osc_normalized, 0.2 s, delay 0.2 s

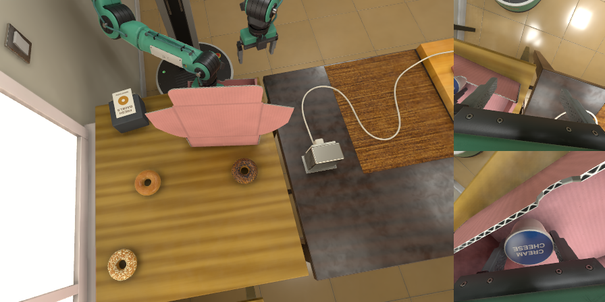R 662 -4 912, 16 -12 -98, 61 79 0, 70. L 581 217 1029, 0 0 -100, 0 100 0, 110. Base. Camera 1150 -43 1782, -31 5 -95, 31 95 -5

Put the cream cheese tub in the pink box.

[-0.001, 0.000, 0.001, -0.004, 0.003, -0.001, -0.55, 0.000, 0.000, 0.000, 0.000, 0.000, 0.000, -1.00, 0.000, 0.000, 0.000]
